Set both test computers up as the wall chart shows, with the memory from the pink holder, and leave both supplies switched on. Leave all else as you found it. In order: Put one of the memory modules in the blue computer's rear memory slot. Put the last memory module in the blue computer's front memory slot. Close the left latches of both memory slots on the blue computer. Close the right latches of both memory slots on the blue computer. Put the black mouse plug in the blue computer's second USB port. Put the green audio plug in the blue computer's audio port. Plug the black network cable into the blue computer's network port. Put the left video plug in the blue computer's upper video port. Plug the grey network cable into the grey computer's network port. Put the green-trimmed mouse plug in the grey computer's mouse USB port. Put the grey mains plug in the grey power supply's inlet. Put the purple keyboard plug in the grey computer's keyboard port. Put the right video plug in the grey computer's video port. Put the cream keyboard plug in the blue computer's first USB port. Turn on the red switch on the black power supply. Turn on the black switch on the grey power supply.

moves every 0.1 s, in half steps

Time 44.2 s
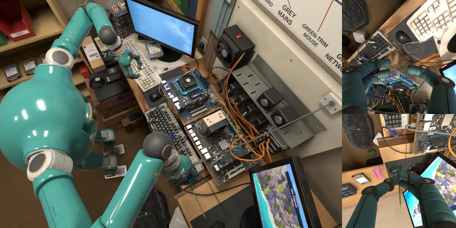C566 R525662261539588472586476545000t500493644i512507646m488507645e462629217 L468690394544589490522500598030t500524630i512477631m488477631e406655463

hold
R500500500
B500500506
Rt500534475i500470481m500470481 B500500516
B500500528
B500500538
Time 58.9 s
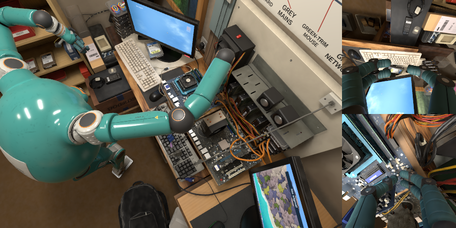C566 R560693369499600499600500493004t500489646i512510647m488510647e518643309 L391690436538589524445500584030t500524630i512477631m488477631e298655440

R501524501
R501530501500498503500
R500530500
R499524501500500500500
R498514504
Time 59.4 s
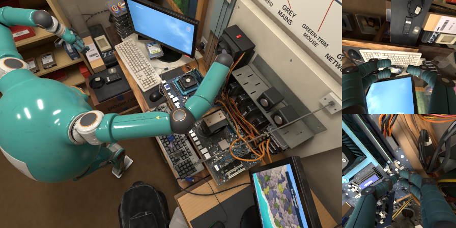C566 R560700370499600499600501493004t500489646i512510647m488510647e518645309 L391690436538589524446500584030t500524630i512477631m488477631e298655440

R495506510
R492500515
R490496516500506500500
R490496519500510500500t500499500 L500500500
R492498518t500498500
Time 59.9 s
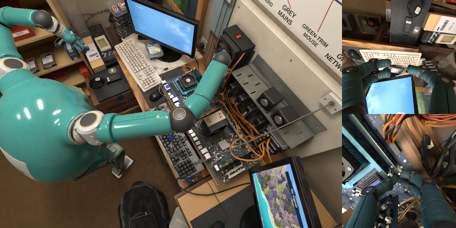C566 R559700372499600498599501489002t500491645i512511647m488510647e518646311 L391690436538589524446500584030t500524630i512477631m488477631e298655440

R493498517
R495498515503484500500t500496502
R496498514503470500500t500495502
R495498512503464500500t500494503
R494500511501462501500t500493503
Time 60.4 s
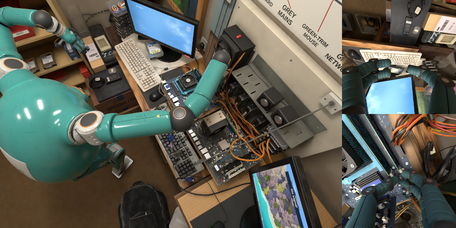C566 R559700373499600498600501502001t500492644i512512647m488510647e518646312 L392690436538589524446500584030t500524630i512477631m488477631e299655440

R492500509501468501500t500492503i500497499
R494500508501480501500i500496498e499494501
R500494497501500501500t500494502i500494498
R506488489500514500500i500493497
R505478490500512500500t500499500i500493497
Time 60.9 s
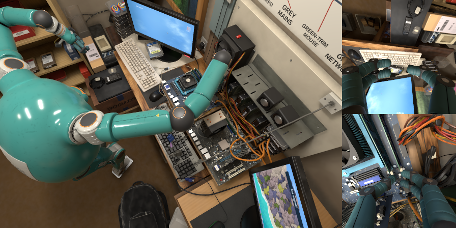C566 R559699373498600498599502517009t500485647i512513648m488510647e518645312 L391690436538589524445500584030t500524630i512477631m488477631e298655440

R502470496t500499499i500501499m500504500
R496458504501494499500t500494499i500511501m500511500
R488450511503482497500t500494499i500512501m500510500
R479456519504466496500
R472468525506454495500
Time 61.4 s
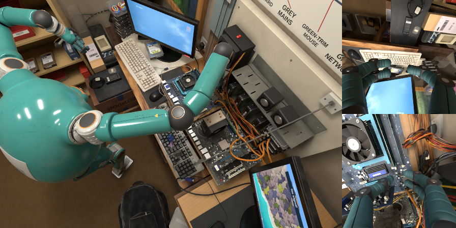C566 R557688374500600501596499527023t500479646i512519646m488519647e517642311 L391690436538589524445500584030t500524630i512477631m488477631e298655440

R469480528506446492500
R467486532506444492500
R468490533507444493500e499494499
R471490534509442492500e500494500
R471490534508442491500e499494499
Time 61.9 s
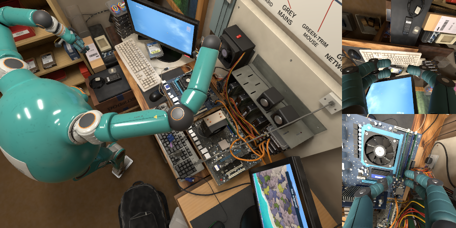C566 R549684383506599509569489572024t500479646i512520646m488520647e517640310 L391690436538589524445500584030t500524630i512477631m488477631e298655440

R471492534506444489500
R471488534508444488500
R470492532507444486500
R468488531507444486500
R467488529507444486500
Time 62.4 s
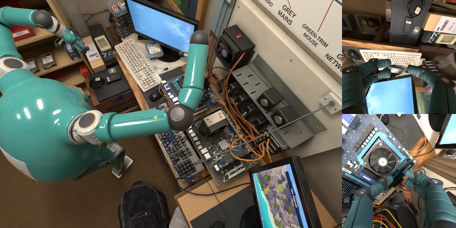C566 R540681393510598520520479596024t500479646i512520646m488520647e517640310 L391690436538589524446500584030t500524630i512477631m488477631e298655440

R469488528505444485500
R469486528507444483500
R466486528508444482500e498492494
R466486525507446481500
R465484523507446481500
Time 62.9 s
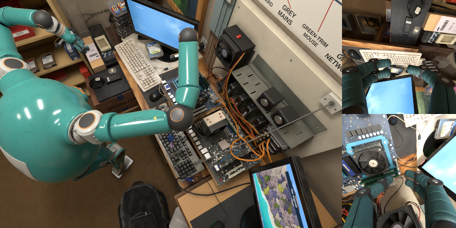C566 R532677400512594530469474592024t500479646i512520646m488520647e517639310 L391690436538589524446500584030t500524630i512477631m488477631e298655440

R465482523508446479500
R465484520507446478500
R463484519506448476500
R463484519506450476500
R468484518507454478500
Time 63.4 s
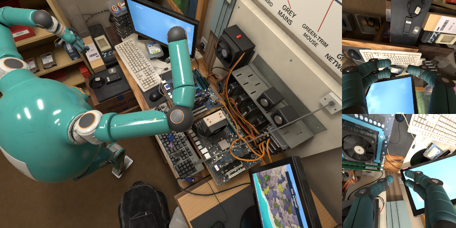C566 R522672406514589543424482562024t500479646i512520646m488520647e517639309 L391690436538589524445500584030t500524630i512477631m488477631e298655440

R477490513505466485500
R485494508504478489500
R491496502502488496500
hold
R500500500500500500500
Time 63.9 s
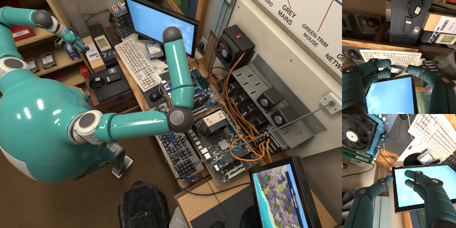C566 R517670409513586549410489542024t500479646i512520646m488520647e517639308 L391690436538589524445500584030t500524630i512477631m488477631e298655440

hold
B500500499
B496502490
B489505475
B482509458
B478513446
